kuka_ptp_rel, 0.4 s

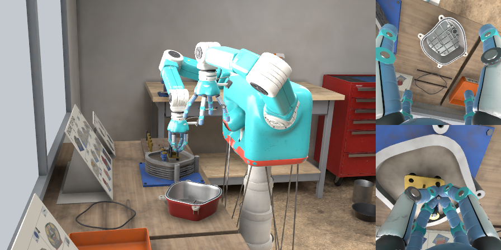R joints 107 30 -94 109 102 -67 42, 352 -19 939, 0 1 -100, 60 80 1, 1, tips 0 -7 123, 8 0 123, 0 8 123, -7 0 123. L joints 115 81 -76 128 -53 94 -132, 299 240 1140, -1 1 -100, -90 43 1, 126, tips 0 73 123, 73 0 123, 0 -73 123, -73 0 123. Torso joints 428. Base. Camera 600 1528 1469, -18 -95 -26, -98 17 3

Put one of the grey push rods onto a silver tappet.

R: PTP_REL {A1 -0.87, A2 -0.58, A3 -0.70, A4 -0.16, A5 -1.20, A6 0.68, A7 0.39}
R: GRIP(0.0)
R: SET_thumb({thumb_x 0.0, thumb_y 0.5, thumb_z -0.9})
R: SET_ring({ring_x -1.0, ring_y 0.0, ring_z 0.0})
